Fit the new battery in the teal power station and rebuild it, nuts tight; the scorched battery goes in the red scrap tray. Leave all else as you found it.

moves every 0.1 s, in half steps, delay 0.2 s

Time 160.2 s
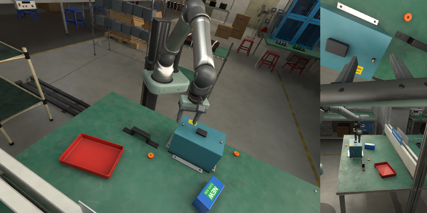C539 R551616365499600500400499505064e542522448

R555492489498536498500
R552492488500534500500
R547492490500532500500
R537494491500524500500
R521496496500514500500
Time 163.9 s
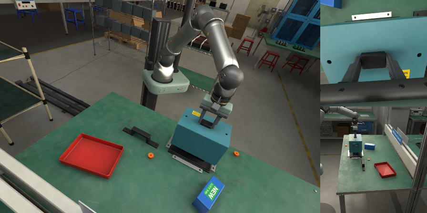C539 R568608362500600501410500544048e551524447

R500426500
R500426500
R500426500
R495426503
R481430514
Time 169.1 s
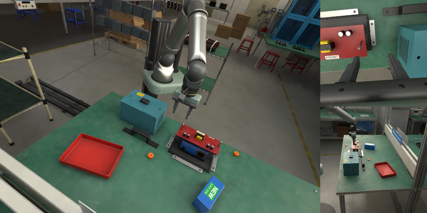C539 R546619378500600500410499544055e542516456

R572506448
R553504462
R534502476
R515500489
hold
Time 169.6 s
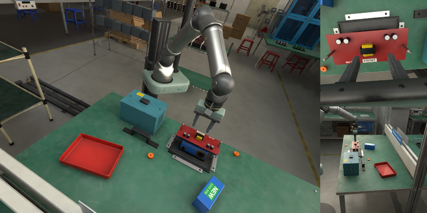C539 R567621363499600500410499544055e554527444

hold
hold
hold
R500518500
R500536500
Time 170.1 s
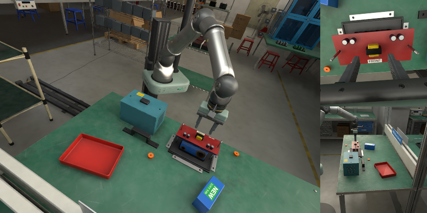C539 R568621362500600500410500544055e554528444

R500550500500502500500
R498556500
R498544500
R500526502
R500512502
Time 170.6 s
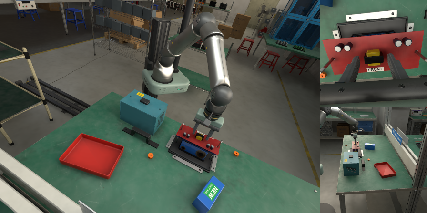C539 R568633362500600500411500545055e555531441

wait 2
R500498500500500500460
R500500498500500500460
R500500498500500500460
R500500500
R500500502500500500460
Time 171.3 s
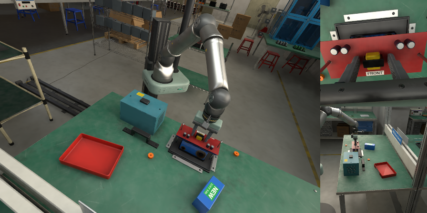C539 R568635362500600500411500545054e555532440

hold
R500496500
R500484500
R500468500
R500464500
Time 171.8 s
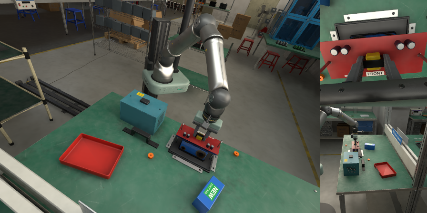C539 R568635362500600500411500545037e555532440

R500470500
R500482500
hold
hold
hold
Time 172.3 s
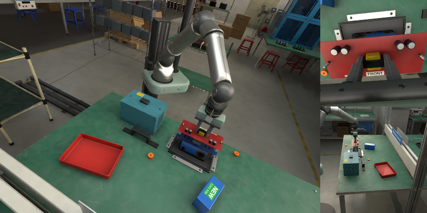C539 R568628362500600500411500545037e554529442

R500480500
R500460500
R500444500
R496438501500498500500
R481448510500492500500
R461464522500484500500
